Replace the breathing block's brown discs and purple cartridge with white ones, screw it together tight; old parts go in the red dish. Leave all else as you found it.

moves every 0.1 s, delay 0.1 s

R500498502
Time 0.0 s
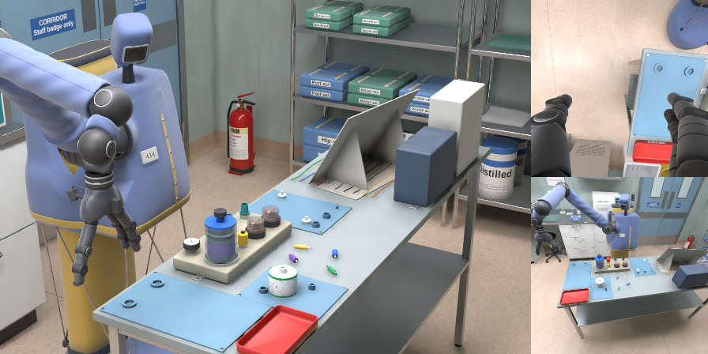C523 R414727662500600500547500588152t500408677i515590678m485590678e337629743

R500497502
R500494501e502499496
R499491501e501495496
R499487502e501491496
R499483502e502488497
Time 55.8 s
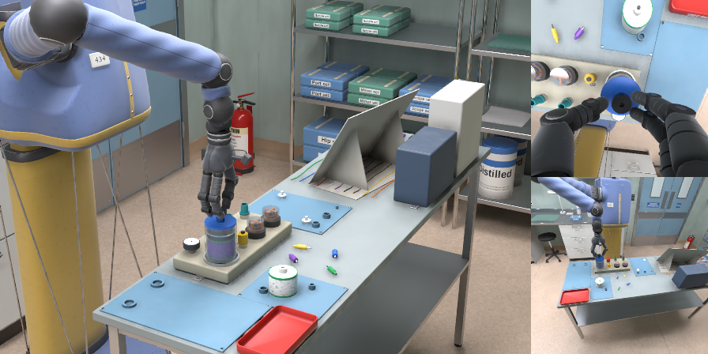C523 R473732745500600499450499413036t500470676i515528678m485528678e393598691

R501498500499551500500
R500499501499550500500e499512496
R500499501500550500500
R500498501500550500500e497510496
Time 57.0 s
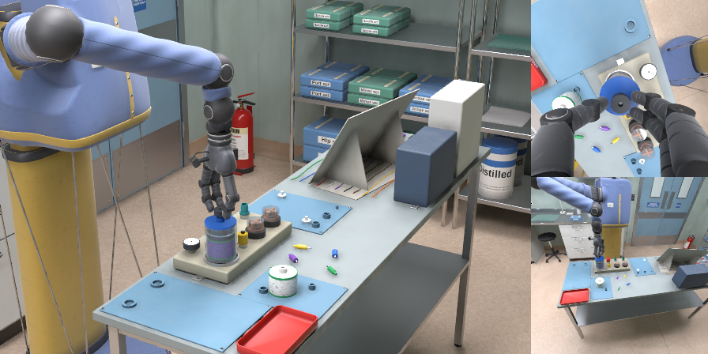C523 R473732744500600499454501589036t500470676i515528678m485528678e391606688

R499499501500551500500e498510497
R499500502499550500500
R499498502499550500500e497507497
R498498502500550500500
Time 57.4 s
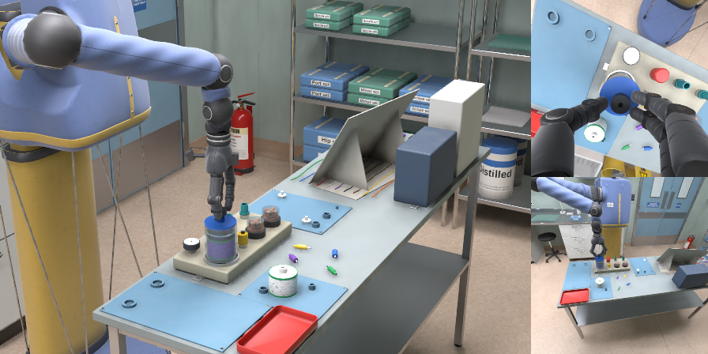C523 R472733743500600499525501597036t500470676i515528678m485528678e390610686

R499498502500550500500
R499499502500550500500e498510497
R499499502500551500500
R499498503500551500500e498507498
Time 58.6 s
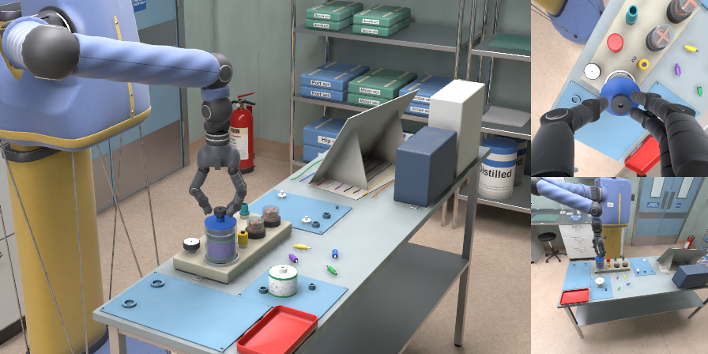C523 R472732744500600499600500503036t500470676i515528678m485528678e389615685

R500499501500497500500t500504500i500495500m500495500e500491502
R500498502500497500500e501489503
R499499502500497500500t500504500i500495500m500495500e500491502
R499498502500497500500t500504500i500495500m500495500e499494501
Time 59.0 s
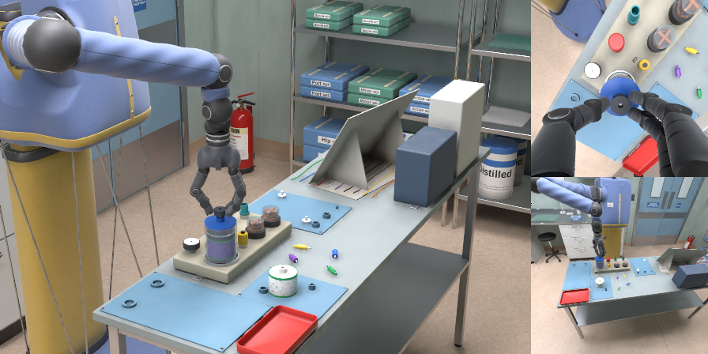C523 R472732744500600499600500506028t500473676i515524678m485524678e389612686

R499499502500497500500t500499500i500499500m500499500
R499499501500497500500t500509497i500493497m500493497
R500499501500493500500t500520492i500485494m500484494
R500499501500478500500t500528487i500479491m500478491
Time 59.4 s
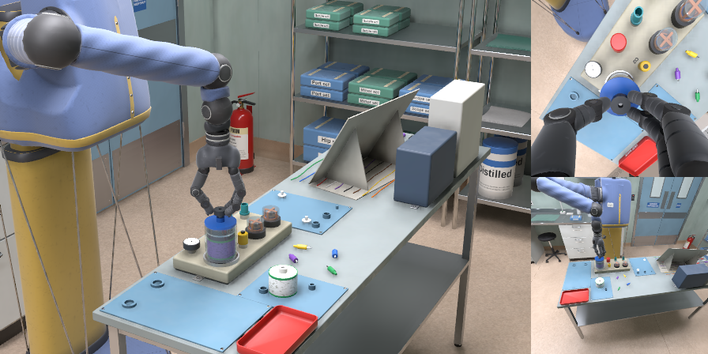C523 R472733744500600499599500511025t500475676i515522678m485523678e389610686

R500498501500462500500t500526488i500480492e500495501
R500498501500453500500t500527488m500479492
R500497501500451500500t500526489i500480493
R501497501500451500500e500493502
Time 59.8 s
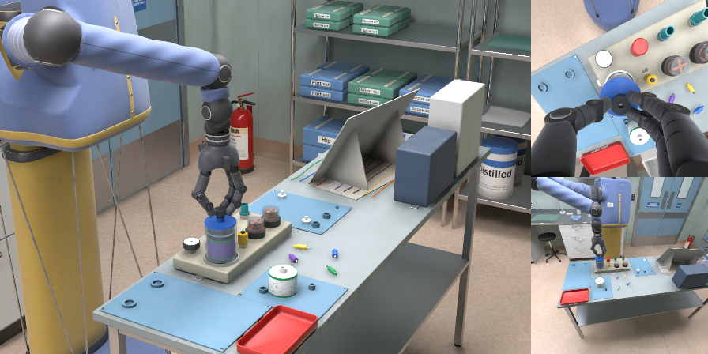C523 R472733744500600499580500561022t500477675i515520677m485522677e390608687

R501498501500450500500
R501497501500450500500
R501497501500451500500
R501498501500452500500
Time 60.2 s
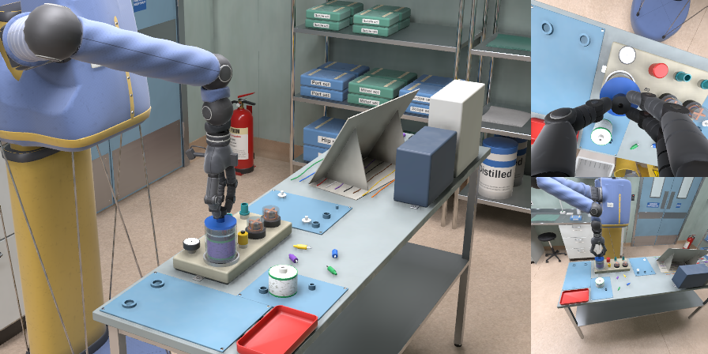C523 R472733743500600499520501598022t500477675i515520677m485521677e390605688

R501498502500451500500
R501497502500450500500
R501498502500449500500e501493502
R501498503500449499500
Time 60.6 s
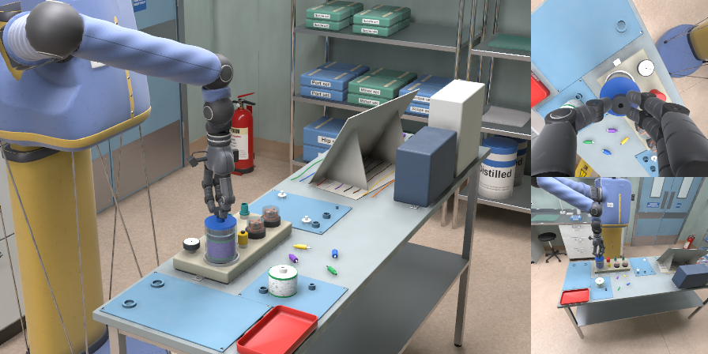C523 R473733743500600499452500588022t500477675i515520677m485522677e391604689

R501497503500449499500e501491503
R501498503500449500500
R501498503500448500500
R500497503500448500500e501492503
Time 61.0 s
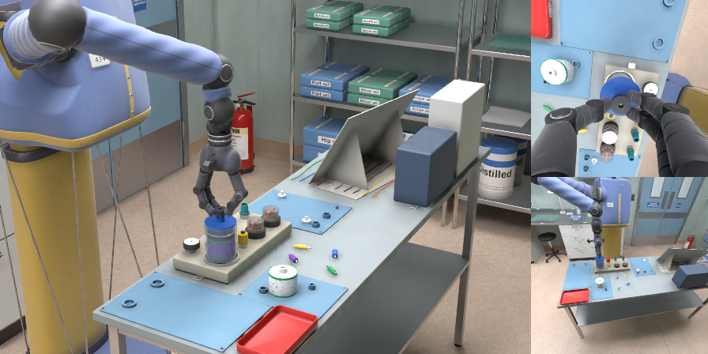C523 R473733743499600499405500533021t500477675i515520677m485522677e392600690

R500498503500449499500
R500498504500449499500e501490504
R499497504501449500500e501490504
R499498503501449500500e501491504
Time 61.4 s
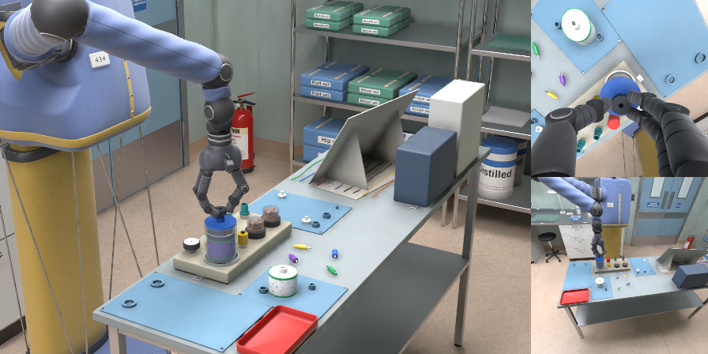C523 R473733744500600499408500460021t500477675i515521678m485522677e393596692

R499498503500449500500
R499498503500449500500
R498498503500449500500e501493503
R498498502501449500500e500491504
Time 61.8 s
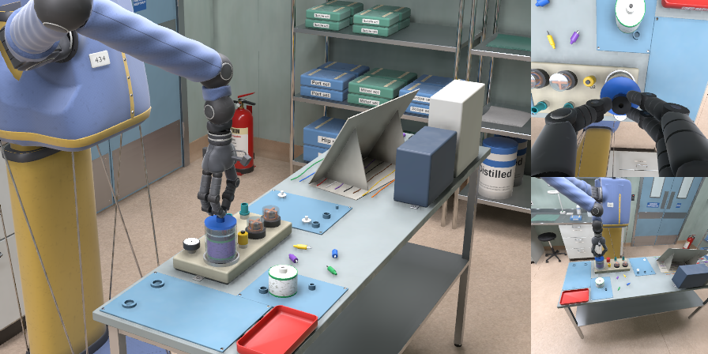C523 R473732744500600499458499409021t500477675i515521678m485522678e395591695

R498498502501448500500
R498499502501449500500e501491504
R498498502500457500500
R499495502500475500500e497501498
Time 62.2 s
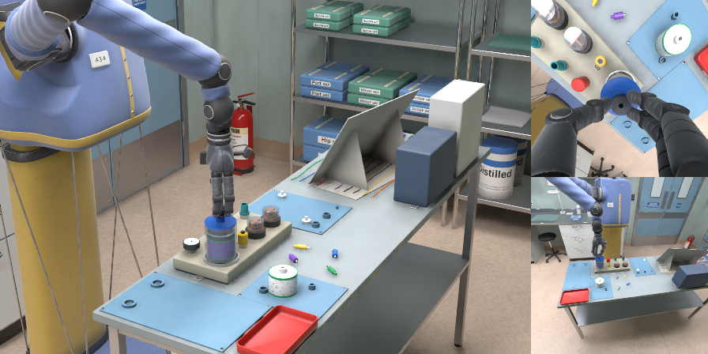C523 R473732744500600499529499404021t500477675i515520678m485522678e396587697

R499494502e494508494
hold
hold
hold
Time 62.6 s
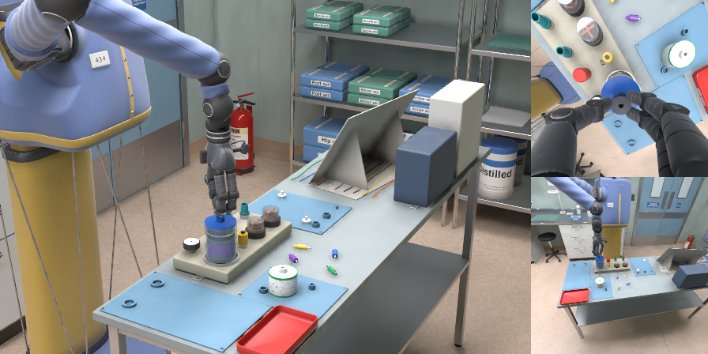C523 R472731744500600499543499410021t500477675i515521678m485522678e394587697

R500488501500504500500e492506493
R499478499500510500500e485510489
R495477492500523500500e478511486
R491486484500536500500e475524481
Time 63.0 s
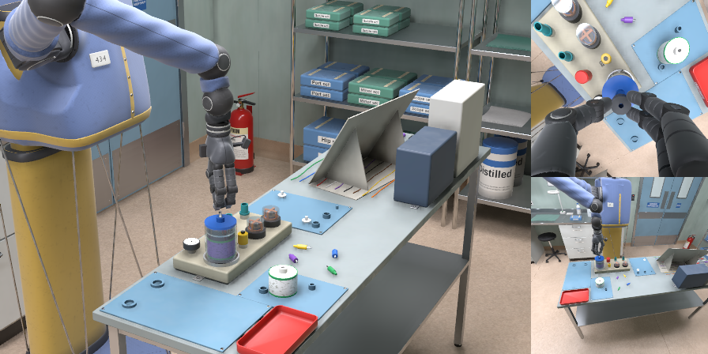C523 R472726744500600500533500406021t500477675i515520678m485522678e392588695

R490497479499543500500e476529480
R489507477499545501500e479527483
R489513477499545500500e481521487
R489515478499545500500e482520488
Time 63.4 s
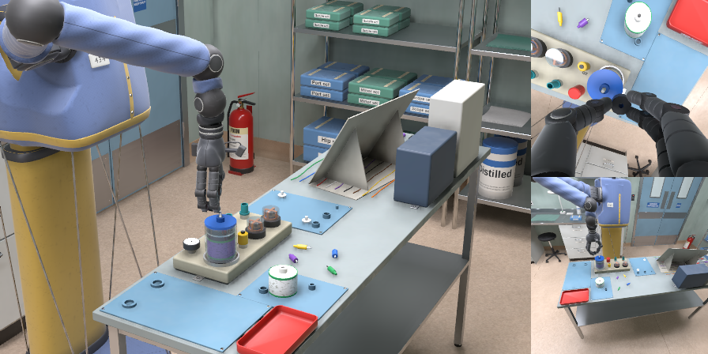C523 R468726734500600500473500404021t500477675i515520678m485522678e382597687

R489515479499545500500e483520489
R489516480500545500500e483520490
R489517480500545500500e482520490
R490517480499545500500e485521491
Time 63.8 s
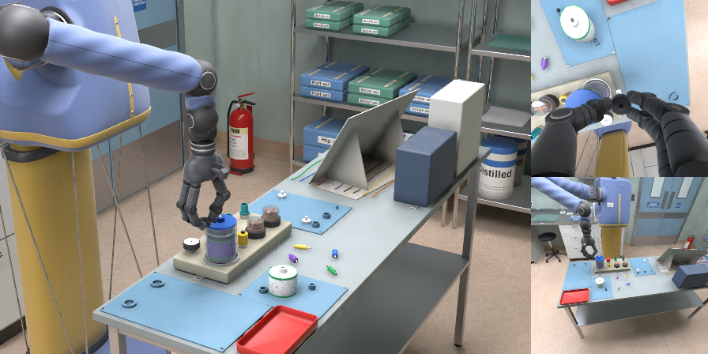C523 R464733725500600500420500440021t500477675i515520678m485522678e375605683

R491520482499545500500e487521492
R493524486499541500500e491521493
R494533492499526500500e499524495
R497542496499510500500e505526496
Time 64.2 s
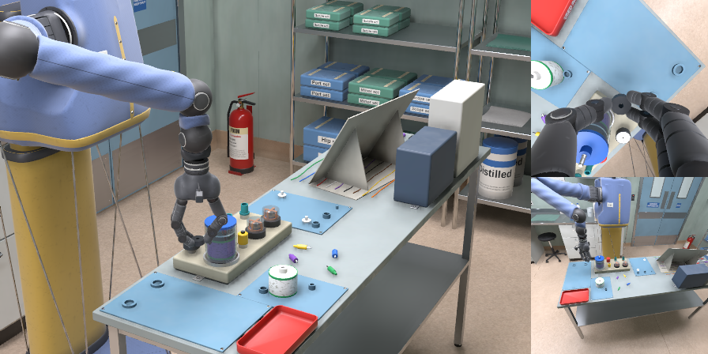C523 R460743717500600500400500496021t500477675i515520678m485522678e370613680

R498552499e510529497
R499554501
R499545501500500499500e505535497
R498533502e497535496
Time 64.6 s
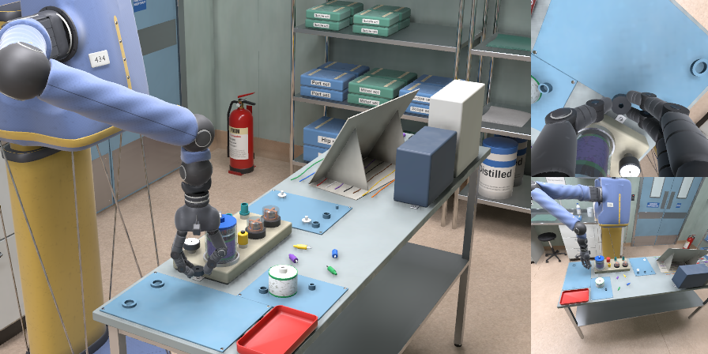C523 R460764716499600499400499500021t500477675i515520678m485522678e374624679

R499520501e498525498
R499511502e499514499
R501502502
hold
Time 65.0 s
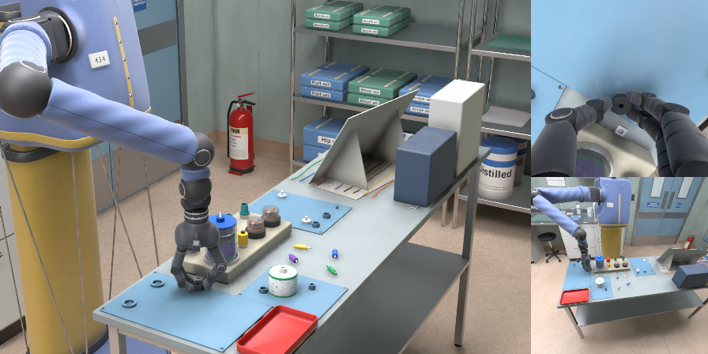C523 R460773716500600500400500500021t500477675i515520678m485522678e374634678

hold
hold
Rt500513495i500489496m500489496
Rt500499500i500499500m500499500
Rt500499500i500501500m500501500
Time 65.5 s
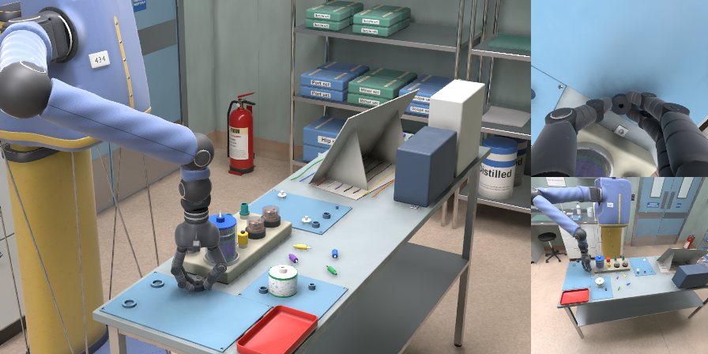C523 R460773716500600499400500500022t500477675i515521678m485522678e374634678

Rt500498500i500503500m500503500
Rt500498500i500504500m500504500
Rt500494500i500508500m500506500
Rt500494500m500506500
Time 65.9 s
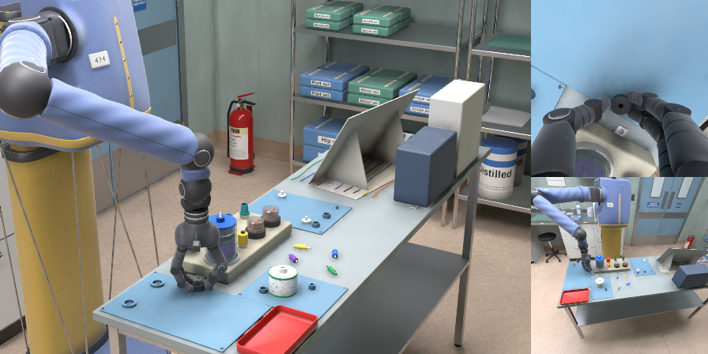C523 R460773716500600499400500500028t500474676i515523678m485525678e374634678

Rm500504500
hold
Rt500500501
R499496501
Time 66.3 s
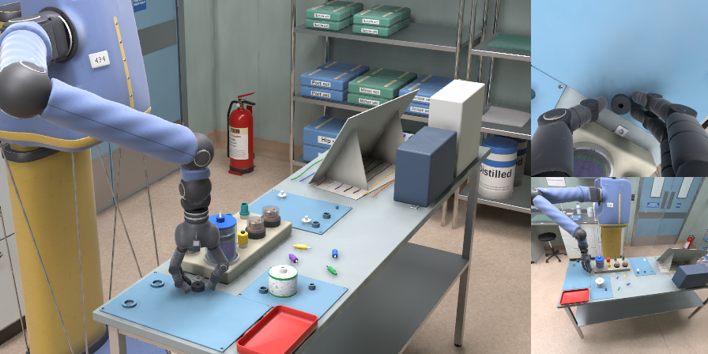C523 R460773716500600499400500500040t500468676i515530678m485530678e374634678

R499490501
R500486502
R500485502
R500489502
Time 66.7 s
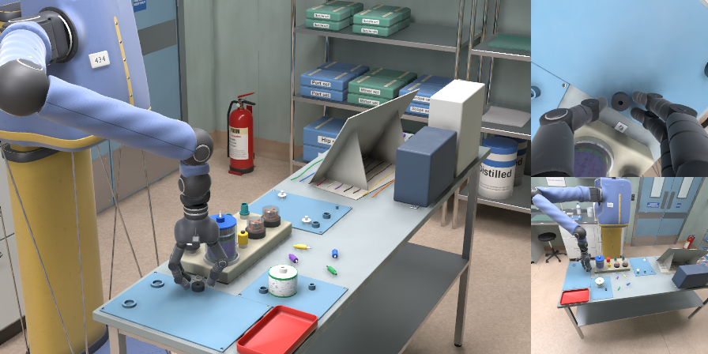C523 R460769717500600499400500500039t500468677i515530678m485530678e373633678

R500494501
hold
hold
R500487501t500492500i500508500m500508500
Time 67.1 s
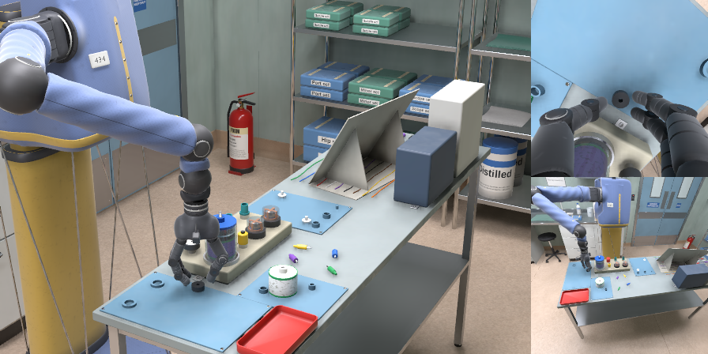C523 R460767716500600499400500500039t500468677i515530678m485530678e372631678

R500472501t500491500i500509500m500509500
R500455502e490478500
R500446502e490473501
R501443504500504501500m500501500e492473502
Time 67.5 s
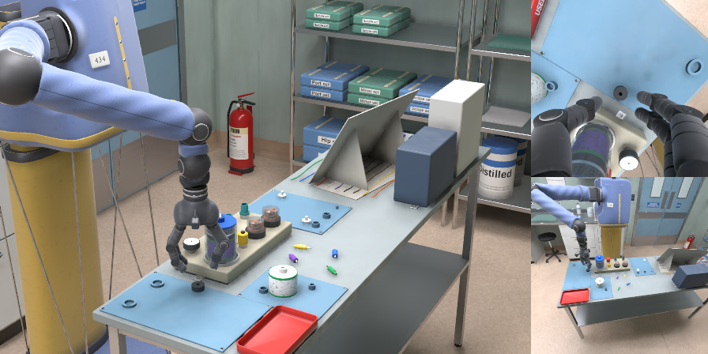C523 R460755717501600499400501500056t500460677i515538678m485539678e370626678

R503447507500510501500e494478502
R507455513500523501500e504484504
R512464520500535501500e512486505
R515473527500542501500
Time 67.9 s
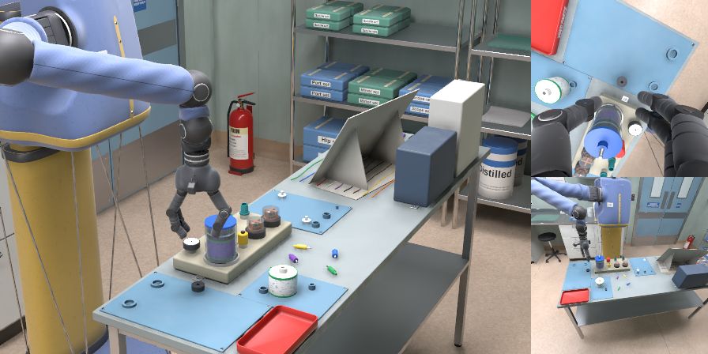C523 R462735720500600499403501523057t500460677i515539678m485539678e367616679

R516478531500543501500
R517483533500542500500
R518488533500542500500e527496508
R519493534500542500500
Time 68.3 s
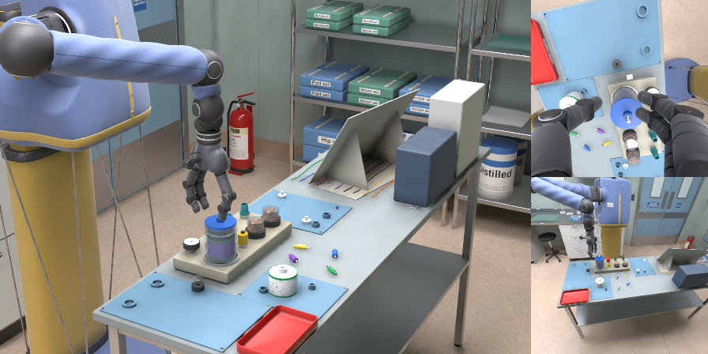C523 R469727732500600499433501574057t500460677i515539678m485539678e377613681

R519496536500542501500
R519499536500542501500
R519499535500542500500e531505511
R518501534500542500500e531492515
